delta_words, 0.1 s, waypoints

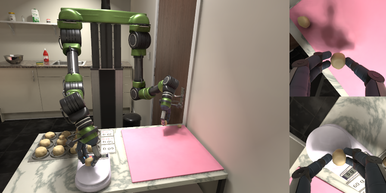R -201 480 603, 0 100 -1, -84 0 54, 25, tips 0 -21 145, 12 21 147, -12 22 146. L 140 487 987, 0 100 0, -38 0 -92, 28, tips 0 23 145, 12 -22 146, -12 -22 146. Base. Camera 563, 1 32 95, 100 -4 0

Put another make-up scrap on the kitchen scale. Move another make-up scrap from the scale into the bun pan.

R left 48 up 2 away 63 tipaway 0 close 1t500501500i500499500m500499500 L left 71 up 12 near 89 tipaway 0 close 2t500500500i500500500m500501500 B500500500
